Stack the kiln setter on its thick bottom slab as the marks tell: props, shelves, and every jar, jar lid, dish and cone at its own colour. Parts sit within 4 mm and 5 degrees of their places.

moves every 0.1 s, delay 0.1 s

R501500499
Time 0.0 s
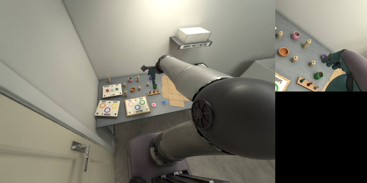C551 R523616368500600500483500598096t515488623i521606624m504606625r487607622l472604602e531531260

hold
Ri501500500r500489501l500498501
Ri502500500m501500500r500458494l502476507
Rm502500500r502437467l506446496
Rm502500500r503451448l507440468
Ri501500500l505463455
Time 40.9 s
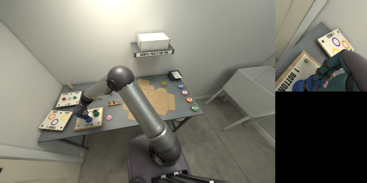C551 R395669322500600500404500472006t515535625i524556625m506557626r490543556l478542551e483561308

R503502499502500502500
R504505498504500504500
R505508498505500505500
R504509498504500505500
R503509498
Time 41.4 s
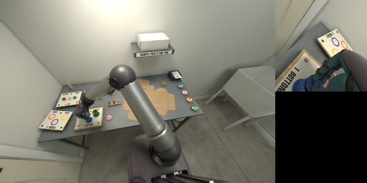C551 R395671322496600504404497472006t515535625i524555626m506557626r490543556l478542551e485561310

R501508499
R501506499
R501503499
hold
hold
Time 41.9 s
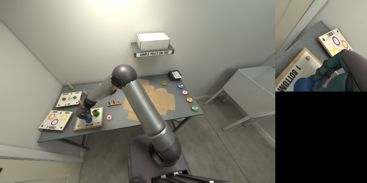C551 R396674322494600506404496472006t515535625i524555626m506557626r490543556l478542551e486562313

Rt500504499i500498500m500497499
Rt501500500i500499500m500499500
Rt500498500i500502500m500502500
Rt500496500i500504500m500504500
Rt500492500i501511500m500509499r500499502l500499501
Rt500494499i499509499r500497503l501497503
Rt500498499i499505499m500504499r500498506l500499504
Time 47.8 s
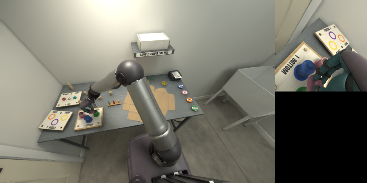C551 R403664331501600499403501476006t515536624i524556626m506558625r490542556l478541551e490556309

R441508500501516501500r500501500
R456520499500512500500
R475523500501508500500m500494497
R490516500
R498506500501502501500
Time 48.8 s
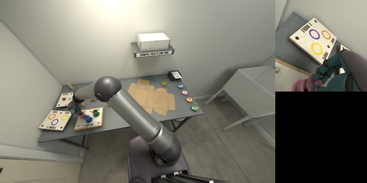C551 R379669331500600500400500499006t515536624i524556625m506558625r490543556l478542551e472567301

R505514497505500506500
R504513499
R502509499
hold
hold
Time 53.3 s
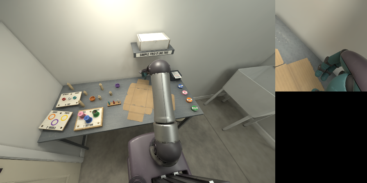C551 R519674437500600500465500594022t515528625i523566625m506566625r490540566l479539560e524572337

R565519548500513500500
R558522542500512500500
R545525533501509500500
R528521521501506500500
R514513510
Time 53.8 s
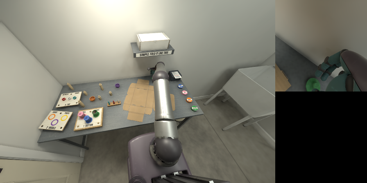C551 R543684456500600499482500598022t515528625i523566625m506566625r490540566l479539560e533601348

hold
R501500500
hold
hold
R499497488500501500500
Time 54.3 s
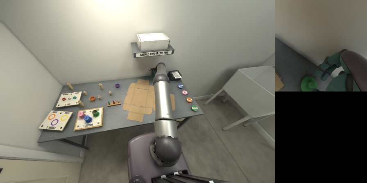C551 R545685457500600500483500599022t515528625i523566625m506566625r490540566l479539560e534604349

R498495477500503500500
R497494463500505500500
R497495460500507499500
R499498484500508500500
R501500516500508500500
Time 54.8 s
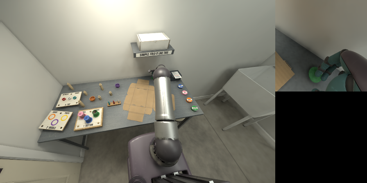C551 R544684446500600500489500599022t515528625i523566625m506566625r490540566l479539560e532590345

R502504536499506500500
R502505536499505499500
R500503522
hold
R500499501501500500500
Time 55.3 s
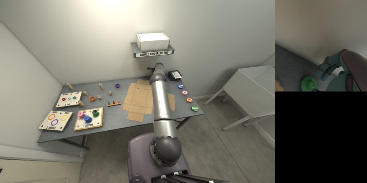C551 R545685457501600499497501600022t515528625i523566625m506566625r490540566l479539560e529604349

hold
hold
hold
R500506499
R500512499
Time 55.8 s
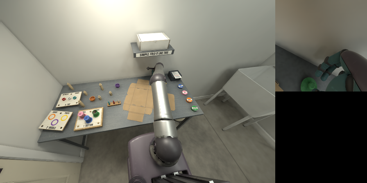C551 R545685457500600500497500600022t515528625i523566625m506566625r490540566l479539560e529603349

R500518498500500501500
R500517498
R500511498
hold
R501501499501500500500
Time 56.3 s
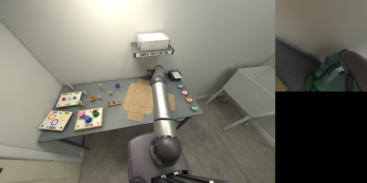C551 R544692457500600500497500600022t515528625i523566625m506566625r490540566l479539560e530607349

R501499499
hold
hold
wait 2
R499499498
hold
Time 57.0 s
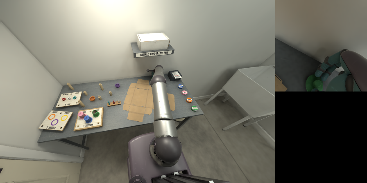C551 R545692457500600500497500600022t515528625i523566625m506566625r490540566l479539560e531607349

hold
hold
R500499499
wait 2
Rt500505500i500495500m500495500
hold
Rt500505500i500494500m500494500
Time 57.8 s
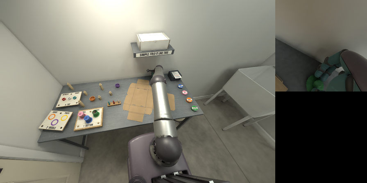C551 R544692457500600500497500600015t515531625i523562626m506562626r490540566l479539560e530607349

Rt500505500i500494500m500494500
Rt500505500i500494500m500494500
Rt499500500i500494500m500499500
Rt500504498i500498499m500498498
Rt501509497i499497498m500496497r500500498l500500498
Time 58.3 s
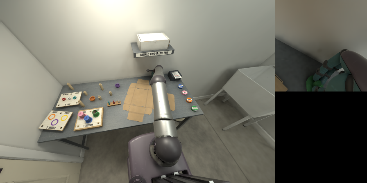C551 R544692457500600500497500600009t515533625i524556626m506558626r490540566l479539560e530607349

Rt501511497m500495498r500500497
Rr500500497l501500497
R499492496r500500497
R497479493500498500500t501508498i499496499r500500497l501501498e493481496
R489467481500495500500r500500497l500500498
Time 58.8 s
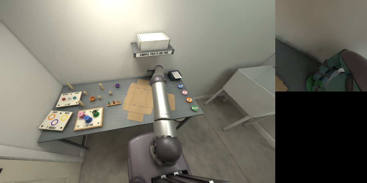C551 R544691457500600500497500600007t515535624i524557625m506558626r490540562l479540557e530607349

R478463464500490500500
R465466447500486500500r500500497l500500498
R457472437500483500500
R452478433499482500500t500510497i499495498r500501498l500501498
R450482433499480500500t500511497m500494498r500501498l500501498
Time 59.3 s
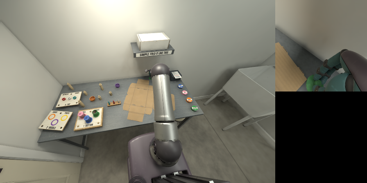C551 R531677437500600501478499598007t516535625i523557626m506557626r490540558l479540553e528575339

R449485434499479500500t500512496i499494498m499494497
R449486435499478500500t501512496r499501499
R447488436499477500500l500501499e510467472
R446489437499476500500r500501499e508472474
R444490438500475501500e505477477
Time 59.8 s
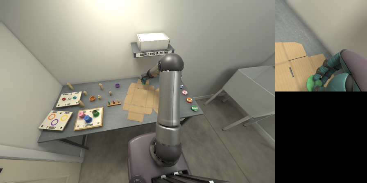C551 R511672413500600500452500588006t516536624i524557626m506557625r490542557l478542551e532560328

R444491439500475501500e503481480
R442492440499474501500e499485483
R441493442499474500500
R440493443499474500500
R439494444500475500500t500509497i499495498m500495498r499501500
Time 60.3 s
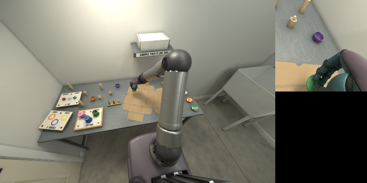C551 R486668388500600500423500564006t516536624i524557626m506557625r490542556l478542551e533551319

R438494445500475500500t500507497m501496498
R437495447500475500500i499496498
R436495448500475500500t500508498
R435496450499476501500e470500497
R433497451499477501500e466502498
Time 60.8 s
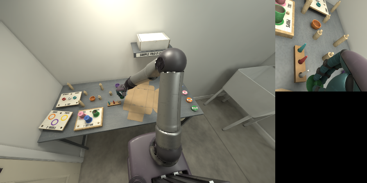C551 R457666363500600501404500529007t515535624i523556625m507557625r489543556l478542551e524549315

R432498453500478501500
R431498455500479500500
R430499456500480500500
R429500459500482500500
R429502462500483501500
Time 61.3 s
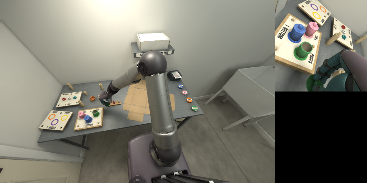C551 R431666347501600500400501501007t515535624i523557625m507557625r489543556l478542551e511550314

R436505468500486501500
R449509476500489501500
R466509485500493500500t500509497
R483506492
hold
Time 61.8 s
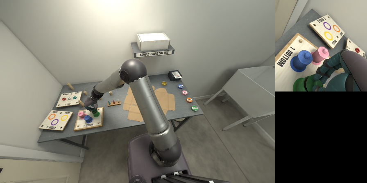C551 R407669335501600500401501483007t515535624i523557625m507558625r489543556l478542551e493559315

R500500499500500501500
hold
hold
R502504499503500503500
R504509498506500504500
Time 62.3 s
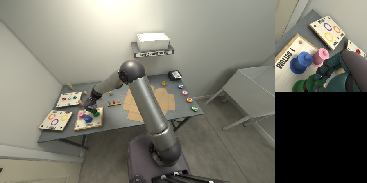C551 R407670335499600501401499483007t515535624i523557625m507558625r489543556l478542551e493559315

R504513498506500504500
R503513498
R501509499
hold
hold
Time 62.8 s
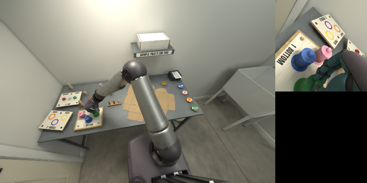C551 R407674335496600506402497483007t515535624i523557625m507558625r489543556l478542551e495561319

hold
hold
hold
R502499500
hold
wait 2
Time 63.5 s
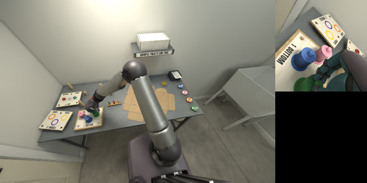C551 R407674335496600506402497483007t515535624i523557625m507558625r489543556l478542551e495561319

Rt501507498i500497499
Rt500502500i500499500m500499500
Rt500499500i500501500m500501500
Rt500497500i500503500m500503500
Rt500495500i500505500m500505500
Rt500486500i501516500m500516500r500498503l501498502
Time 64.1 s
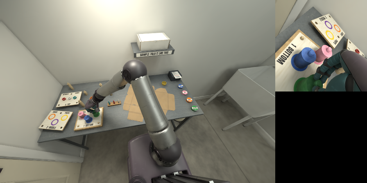C551 R407674335496600506402497483014t515532624i524560625m507561626r489543556l478542551e495561319

Rt500488500i500514500m500513500r501497504l500499503
Rt500493500i500509500r500498506l501498505
hold
Rl500500502
Rr500500502l500500502
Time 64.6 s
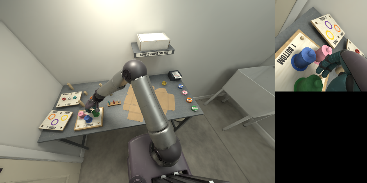C551 R407674335496600506402497483038t515521625i524573625m507574626r490540563l478540556e495561319

Rr500500502
R501497500r500500502l500500502
R499488501500501500500r500500502e496492489
R494477504500503500500l501500501e493487481
R480470511500506500500e483489476
R466471519499510499500
R455477527498513499500l500499501
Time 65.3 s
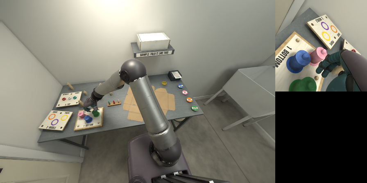C551 R405669337496600506401497486038t515521625i524573625m507574626r490540566l479540559e493558314

R450484530498515499500
R448489531498516499500
R447493531498516499500
R447498532498516499500
R449502531498514500500
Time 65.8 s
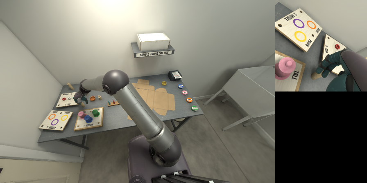C551 R385662349499600503400499507038t515521625i524573625m507574626r490540566l478539560e476566307

R458507526499512500500
R468510519499508500500
R482509511500505501500
hold
hold
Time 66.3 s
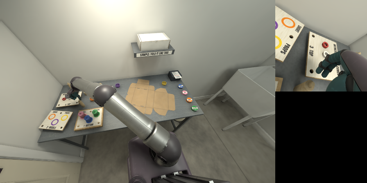C551 R368665359501600500402501522038t515521625i524573625m507574626r490540566l478539560e463585307

hold
R501498499500500500500
hold
R501499499
hold
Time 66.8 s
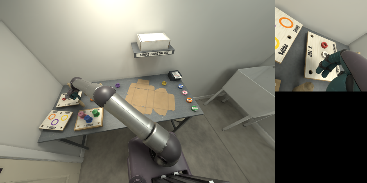C551 R367666360500600500403500523038t515521625i524573625m507574626r490540566l478539560e462586307

R502504499
R502511499
R502521499
R501528499
R502531499
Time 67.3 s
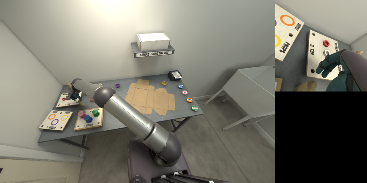C551 R367672360500600500403500523038t515521625i524573625m507574626r490540566l478539560e462589308

R502528499
R502520499
R501511499
hold
hold
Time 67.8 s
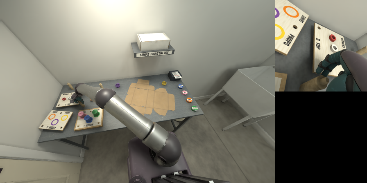C551 R367680360500600500403500523038t515521625i524573625m507574626r490540566l478539560e461593309

hold
Rt500506500i500495500m499494500
hold
Rt500505500i500495500m500494500
Rt500505500i500495500m500494500
Rt500505500i500495500m500494500
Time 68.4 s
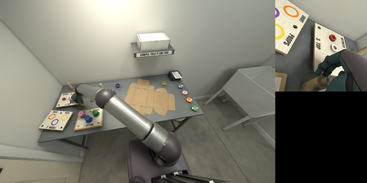C551 R367680360500600500403500523026t515526625i524568625m506567626r490540566l478539560e461593309

Rt500505500i500495500m500494500
Rt499500500i500495500m500499500
Rt500505498i499498499m500497498
Rt501512497i499497499m500495498r500501498l501501498
Rt502516495i499496498m500494497r500500497
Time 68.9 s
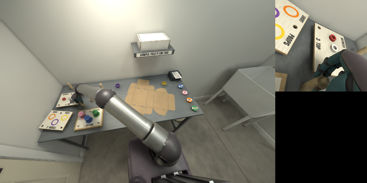C551 R367680360500600500403500523020t515528625i524563625m506563626r490540566l479539560e461593309

R502496499t501512497i499496499m500495498r500500497l501500497
R504484497500498500500m500494498r500500497l501500497
R509470494500496500500i499495499r500500497
R522460485500491500500r500500497l500500498
R537461475500487500500t501511497i499494498m499493497r500500497l500500498
